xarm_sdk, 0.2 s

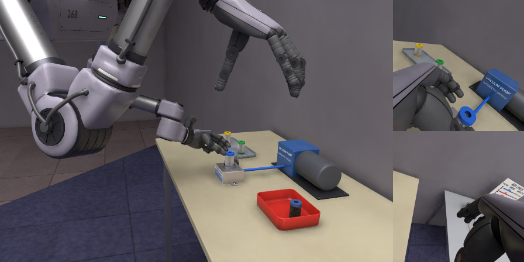R 505 -196 1279, 0 1 -100, 100 0 0, 96, tips 15 -12 123, 26 105 124, 5 106 125, -16 106 122, -40 102 103. L 356 374 961, 85 -1 -52, -2 -100 -1, 50, tips 15 -14 124, 23 -79 125, 5 -79 125, -11 -40 65, -27 -38 60. Base. Camera 548 -719 1354, -25 93 -28, 96 27 1
right.set_servo_cartesian([504.7, -196.0, 1279.4, 180.0, -0.3, 90.2])
right.set_gripper_position(850)
right.move_thumb(15.0, -12.0, 123.1)
right.move_index(25.9, 105.4, 124.4)
right.move_middle(5.0, 106.3, 125.3)
right.move_ring(-16.1, 106.2, 121.7)
right.move_little(-39.7, 102.0, 103.2)
left.set_servo_cartesian([356.2, 374.0, 961.0, -178.4, -58.6, -2.6])
left.set_gripper_position(441)
left.move_thumb(15.4, -14.2, 124.4)
left.move_index(23.4, -78.9, 125.3)
left.move_middle(5.0, -79.3, 125.2)
left.move_ring(-11.3, -40.1, 65.5)
left.move_little(-27.0, -37.5, 59.6)
base.move(0.0, 0.0, 0.0)

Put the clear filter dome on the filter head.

right.set_servo_cartesian([504.7, -196.1, 1279.4, 179.9, -0.2, 90.2])
left.set_servo_cartesian([349.1, 376.1, 975.0, -167.7, -61.5, -21.0])
left.set_gripper_position(488)
left.move_thumb(15.4, -10.2, 124.4)
left.move_index(23.9, -83.4, 125.3)
left.move_middle(5.0, -83.3, 125.2)
left.move_ring(-11.6, -40.7, 64.9)
left.move_little(-27.1, -37.8, 59.5)
base.move(-0.1, 0.0, 0.0)
